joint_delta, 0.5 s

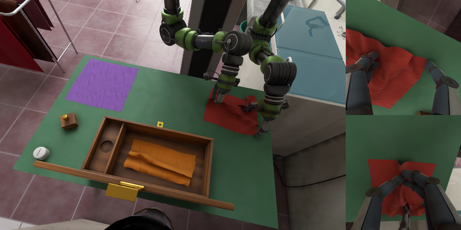R joints -52 4 117 -29 -92 -139, 384 77 49, 0 0 -100, -100 -4 0, 0, tips 0 -8 145, 12 6 145, -12 6 145. L joints 1 -10 127 -11 -78 -165, 440 250 17, 0 0 -100, 95 30 0, 102, tips 0 58 148, 12 -62 149, -12 -61 149. Torso joints 557. Base. Camera 833 -68 651, -48 -3 -88, -20 98 8

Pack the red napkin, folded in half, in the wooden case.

R500500500500499500500t500502499i500499500m500499500 L501488507501504499502t500503499i500501499m500501499 B500500500
